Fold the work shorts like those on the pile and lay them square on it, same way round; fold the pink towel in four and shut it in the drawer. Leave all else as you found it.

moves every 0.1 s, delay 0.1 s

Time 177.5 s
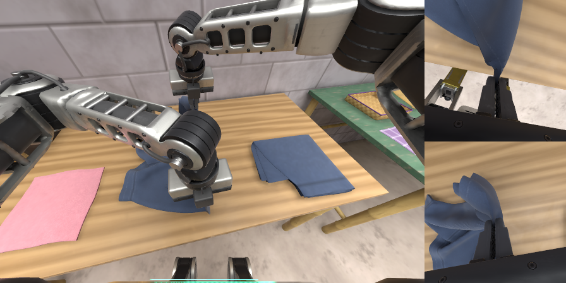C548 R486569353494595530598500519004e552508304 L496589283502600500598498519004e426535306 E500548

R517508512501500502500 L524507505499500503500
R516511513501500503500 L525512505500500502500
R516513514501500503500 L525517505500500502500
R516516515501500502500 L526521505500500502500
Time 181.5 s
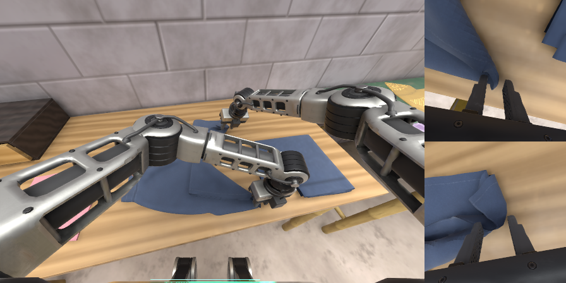C548 R519617379482592534597513519038e568541306 L540623291494600499598506519025e473552299 E500548

R511493500499499496500 L513500503502500493500
R510492499499499496500 L511500502501500493500
R507486495498500496500 L504491502501500495500
R505476489496500495500e505476501 L498478501501500498505
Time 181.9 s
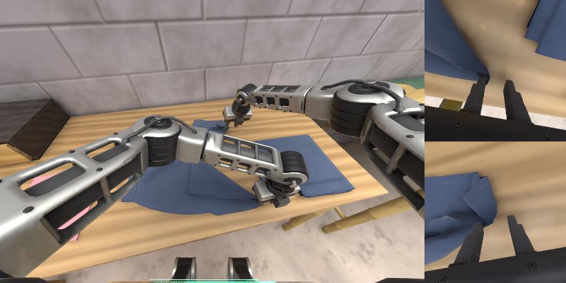C548 R523614379486594532598508520038e570538306 L545623292505600501598495519028e473552299 E500548

R504469483494500494500e506471500 L492467499500500500500
R504467479494500494500e508474499 L487463498499500501500e493490507
R504474480494500495500 L484468498e486485509
R502483484495500497500 L483479499500500501500
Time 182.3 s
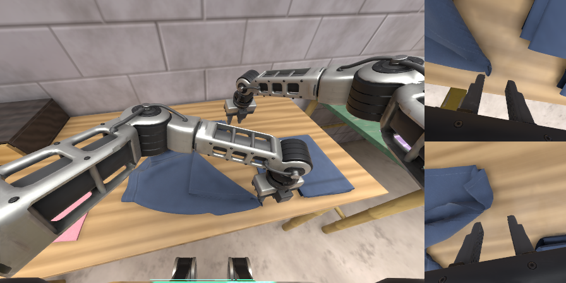C548 R525603373494596526598501519038e573528306 L543611292506600501598494519033e468547302 E500548

R501490486496500499500 L481488499
R500492487497500500500 L480490498500500502503
R501492488497500500500 L477490498
R500493488496500499500 L476491499
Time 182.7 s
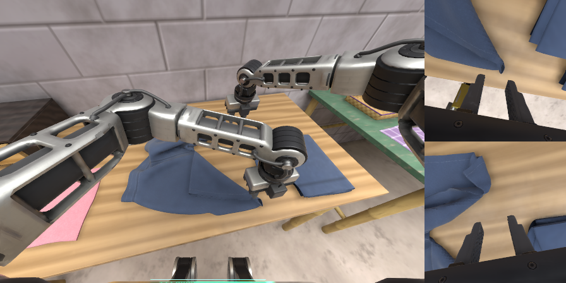C548 R526597366496598520598500519038e576523304 L535603292505600501598495519035e462542305 E500548

R500493489496500499500 L474492499499500501500
R499494489497500499500 L472493499
R499494489497500499500 L469493499
R499495489496500499500 L467493499500500501500
